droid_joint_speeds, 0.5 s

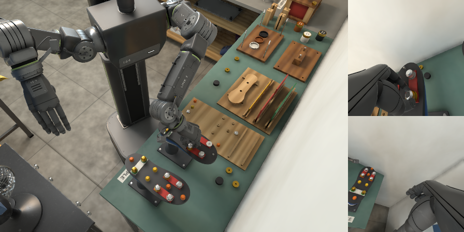R joints 6 122 24 100 -64 75 -158, 434 -368 476, 0 0 -100, 100 0 0, 81, tips 13 -10 103, 18 89 104, 3 90 105, -11 90 102, -24 88 86. L joints 117 -11 -128 69 99 -81 119, 573 -36 199, 0 1 -100, -67 -75 0, 5, tips 13 -27 104, 14 -52 105, 5 -36 59, -8 -33 53, -17 -33 48. Torso joints 662. Base. Camera 891 -315 1015, -47 30 -83, 52 85 2

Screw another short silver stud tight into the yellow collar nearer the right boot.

[-0.01, 0.01, 0.00, -0.01, 0.01, 0.00, 0.00, 0.00, 0.000, 0.000, 0.000, 0.000, 0.000, 0.000, 0.000, 0.000, 0.000, 0.000, 0.000, 0.000, 0.000, 0.000, 0.000, -0.07, 0.54, 0.31, 0.62, -0.72, 0.53, -0.79, 1.00, 0.000, -0.003, -0.001, 0.000, 0.000, 0.000, 0.000, 0.000, -0.007, 0.000, 0.000, -0.005, 0.000, 0.000, -0.007, -0.002, 0.000, 0.000, 0.000]
